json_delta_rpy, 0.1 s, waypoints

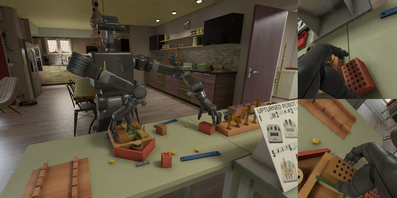R 433 -99 93, -3 0 -100, -7 -100 0, 41, tips 16 18 124, 24 74 125, 6 74 125, -10 43 55, -22 42 50. L 527 417 78, 0 0 -100, -98 -20 0, 96, tips 15 10 123, 24 -102 126, 6 -104 126, -10 -40 66, -21 -39 60. Base. Camera 1147 -336 462, -84 47 -26, 49 87 -1

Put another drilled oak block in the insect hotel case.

{"right": {"position": {"x": -0.1, "y": 0.1, "z": -9.5}, "rotation": {"roll": -0.1, "pitch": -1.0, "yaw": -0.6}, "grip": 0.27, "thumb": {"thumb_x": -1.0, "thumb_y": 13.0, "thumb_z": -2.0}, "index": {"index_x": -0.2, "index_y": -7.1, "index_z": -1.1}, "middle": {"middle_x": 0.5, "middle_y": -6.7, "middle_z": -1.5}, "ring": {"ring_x": -0.1, "ring_y": 0.3, "ring_z": -0.2}, "little": {"little_x": 0.7, "little_y": -0.8, "little_z": 0.6}}, "left": {"position": {"x": 0.4, "y": 0.8, "z": -0.2}, "thumb": {"thumb_x": 0.1, "thumb_y": 0.1, "thumb_z": 0.0}, "index": {"index_x": 0.1, "index_y": -1.9, "index_z": 0.0}, "middle": {"middle_x": 0.0, "middle_y": -0.2, "middle_z": 0.0}, "ring": {"ring_x": 0.0, "ring_y": -0.1, "ring_z": 0.0}, "little": {"little_x": 0.3, "little_y": 0.1, "little_z": 0.0}}, "base": {"forward": 0.0, "left": 0.1, "turn_left": 0.0}}
